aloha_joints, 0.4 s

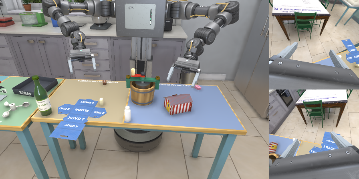R joints 102 52 -124 114 -14 -29 -71, 635 -252 301, 74 35 -57, 42 -91 0, 110. L joints 99 46 -120 99 -16 -20 -71, 702 255 300, 74 -34 -58, -42 -91 0, 110. Torso joints 852. Base. Camera 1457 124 702, -85 -10 -52, -12 99 1
[1.732, 0.808, -2.090, 1.730, -0.276, -0.348, -1.246, 1.00, 1.785, 0.913, -2.167, 1.988, -0.238, -0.502, -1.247, 1.00, 0.852, 0.000, 0.000, 0.000]

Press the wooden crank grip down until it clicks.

[1.725, 0.809, -2.089, 1.727, -0.260, -0.352, -1.259, 1.00, 1.784, 0.912, -2.167, 1.988, -0.238, -0.502, -1.247, 1.00, 0.852, 0.000, 0.000, 0.000]
